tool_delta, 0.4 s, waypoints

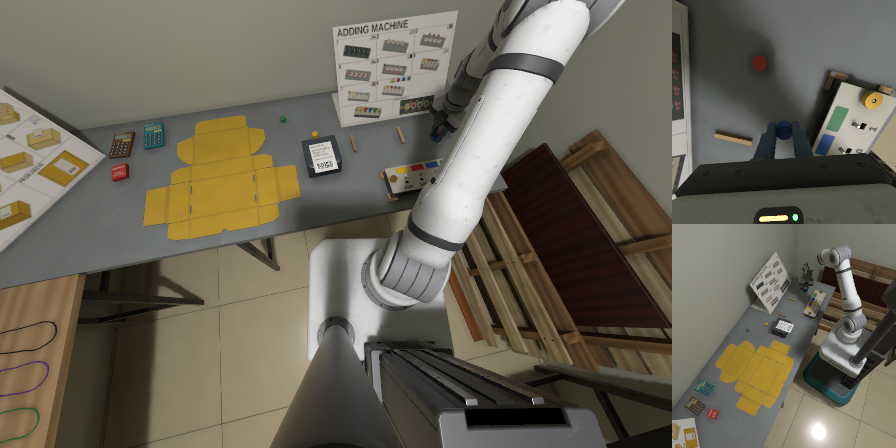R 350 620 571, 0 100 0, 53 0 -85, 21. Base. Camera 696, 0 93 36, 100 0 0

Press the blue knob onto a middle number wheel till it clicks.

R457568482500499459479
